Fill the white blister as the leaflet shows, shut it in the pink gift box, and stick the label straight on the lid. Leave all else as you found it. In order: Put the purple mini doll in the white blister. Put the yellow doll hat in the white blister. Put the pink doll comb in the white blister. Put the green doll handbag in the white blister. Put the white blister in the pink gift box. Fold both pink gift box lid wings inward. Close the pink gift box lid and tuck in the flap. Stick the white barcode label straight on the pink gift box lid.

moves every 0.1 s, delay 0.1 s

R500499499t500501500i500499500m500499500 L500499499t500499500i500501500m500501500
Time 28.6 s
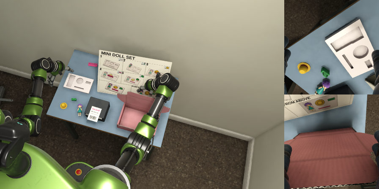C567 R537863402502600505596500471126t500425646i512574647m488574647e515807316 L405893438500600502580499560126t500575645i512426647m488426647e391824341

R501498499501500500500t500509500i500491500m500491500 L501499498501500500500t500491500i500509500m500509500
R502495500502500500500t500512500i500488500m500488500 L502498497502501500500t500488500i500512500m500512500
R503490501504499500500t500511500i500489500m500489500 L505498494504502499500t500489500i500511500m500511500
R505484502505499500500t500510499i500490499m500490499 L508498491507504499500t500489500i500511500m500511500
R505478501507499499500t500511500i500489500m500489500 L510498488509505498500t500489500i500511500m500511500
R505473498509498499500t500511500i500489500m500489500 L512497485512506498500t500489500i500511500m500511500
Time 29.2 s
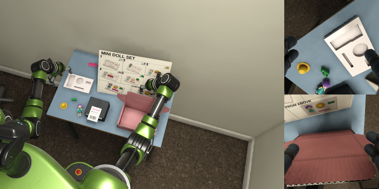C567 R538860403502600509596500472103t500439646i512559647m488559647e515808315 L406892437502600505581495558104t500561646i512440647m488440647e391825337

R503470494510498499500t500512500i500488500m500488500 L513496484512507498500t500489500i500511500m500511500
R501468489510498500500t500504500i500497500m500497500 L514497483512507498500t500489500i500511500m500511500
R499469484509499500500t500515499i500489500m500489500 L514497484512507498500t500489500i500511500m500511500
R497470480508499500500t500502500i500498500m500498500 L515498485511507498500t500489500i500511500m500511500
R495472478508498499500t500514498i500488499m500488499 L515499485510507499500t500489500i500512500m500512500
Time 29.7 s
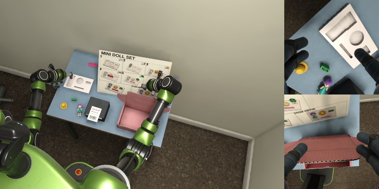C567 R539848400505597522597501474076t500453646i512546647m488546647e514812309 L410891430508597521586482548070t500544646i512457647m488457647e391827324

R494474475507498499500t500497500i500501500m500501500 L514500485509507499500t500499500i500501500m500501500
R492475471507498500500i500502500m500502500 L514500484507507499500t500490498i500508499m500508499
R490476466508499500500 L514501484506507500500t500495500i500505500m500505500
R487477461509498500500 L514501485505507500500t500490498i500508499m500508499
R484479455510498499500 L514502485504507500500t500480494i500516496m500516496
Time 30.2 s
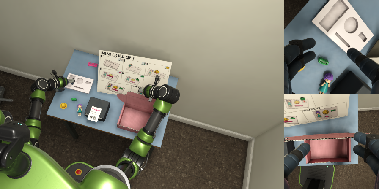C567 R535836390507594533597501477070t500456645i512543647m488543647e509819298 L415891423514594532590474536046t500532645i512468647m488468647e391828314

R481482450511498499500 L514503485502507500500t500501500i500501500m500501500
R479487447512498499500 L514504485500507500500i500496501m500496501
R479494448512498500500 L514504486499507500500
R480500453511497500500 L514504486498507500500
R483503463509498500500 L514505486496507501500
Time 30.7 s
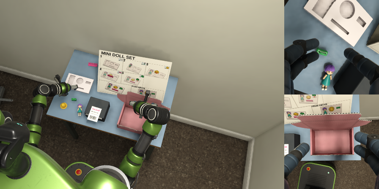C567 R525829374510588547598500479071t500455645i512544647m488544647e498826278 L420893417518593533592473527039t500528645i512472646m488472646e391828309

R488504475507498500500 L514506487495507501500
R493504486 L513507487494507501500
R497503493502500500500 L513507488493507500500
L513507488492507500500
L513507488492507500500
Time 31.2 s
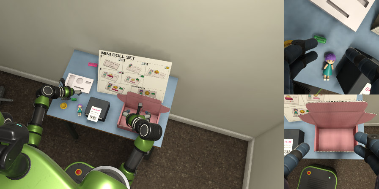C567 R517831362510582557598500482071t500455645i512544647m488544647e489828264 L425896410519595524596477518044t500531645i512470647m488470647e390828309

L513507487491507500500
L513508487491506500500
L512507488491506500500
L511507489491505500500
L509505492493505500500
